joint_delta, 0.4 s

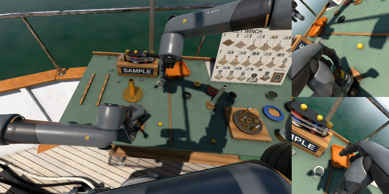R joints 104 66 -110 103 -113 61 -87, 581 -187 164, 0 0 -100, 91 -42 0, 71, tips 17 -13 122, 29 105 124, 6 44 75, -13 40 67. L joints 59 54 -96 133 19 -54 65, 387 -19 56, 1 4 -100, -66 75 2, 6, tips 16 -30 107, 25 -61 108, 6 -44 70, -13 -40 62. Torso joints 715. Base. Head -10 54. Camera 122 -13 610, 58 -10 -81, -17 -99 0

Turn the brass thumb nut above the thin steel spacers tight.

R501501500502500501500500t500500500i500500500m500500501r500500500 L755510344456857822053494t501499500i500502499m500500500r500500500 B500500500
